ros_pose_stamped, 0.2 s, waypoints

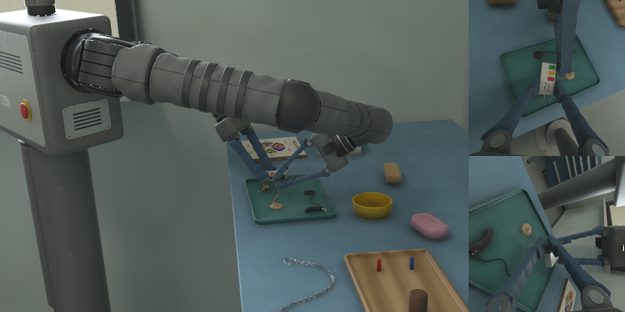R 418 -316 61, -57 62 -54, -26 49 83, 5. L 424 -251 64, 22 -52 -83, -91 -41 1, 31. Camera -565 -1353 640, 59 73 -34, 76 -65 -6
right_pose: {position: {x: 0.4180, y: -0.3155, z: 0.0615}, orientation: {x: 0.258, y: -0.839, z: -0.432, w: 0.206}}
right_gripper: {position: 0.0047}
left_pose: {position: {x: 0.4243, y: -0.2508, z: 0.0640}, orientation: {x: 0.803, y: -0.518, z: 0.246, w: 0.164}}
left_gripper: {position: 0.0309}

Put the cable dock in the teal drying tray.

right_pose: {position: {x: 0.4201, y: -0.3161, z: 0.0666}, orientation: {x: 0.276, y: -0.837, z: -0.430, w: 0.196}}
right_gripper: {position: 0.0053}
left_pose: {position: {x: 0.4243, y: -0.2508, z: 0.0690}, orientation: {x: 0.803, y: -0.518, z: 0.246, w: 0.164}}
left_gripper: {position: 0.0000}
